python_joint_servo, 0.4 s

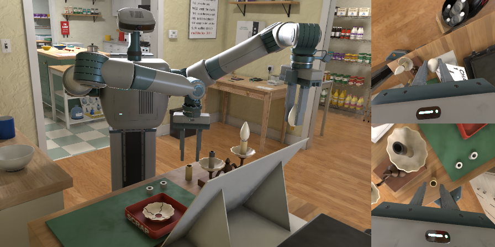R joints 107 -7 -99 100 -75 77 -63, 437 172 991, 0 0 -100, -24 -97 0, 44. L joints -39 133 43 80 122 -91 121, 616 460 1184, 0 0 -100, 98 22 0, 34. Torso joints 686. Base. Camera 1479 -106 1473, -92 23 -31, 23 97 4
right.servo_j([1.870, -0.114, -1.727, 1.738, -1.309, 1.341, -1.103])
right.gripper.move(0.044)
left.servo_j([-0.687, 2.317, 0.749, 1.392, 2.124, -1.585, 2.119])
left.gripper.move(0.034)
torso.move(0.686)
base.move(0.000, 0.000, 0.000)

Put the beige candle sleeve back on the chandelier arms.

right.servo_j([1.809, -0.124, -1.785, 1.748, -1.379, 1.295, -1.081])
left.gripper.move(0.031)
